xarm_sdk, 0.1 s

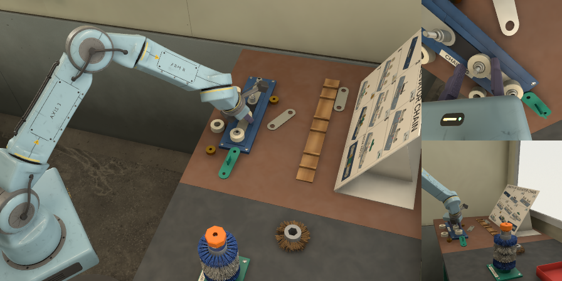R 721 2 39, 47 1 -88, 3 -100 0, 49. Base. Camera 245 -832 1056, 26 61 -75, 87 -49 -10
arm.set_servo_cartesian([721.1, 2.0, 39.2, 179.9, -28.1, 1.9])
arm.set_gripper_position(583)
base.move(0.0, 0.0, 0.0)

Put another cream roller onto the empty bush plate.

arm.set_servo_cartesian([720.0, 1.6, 58.3, 179.9, -28.1, 1.6])
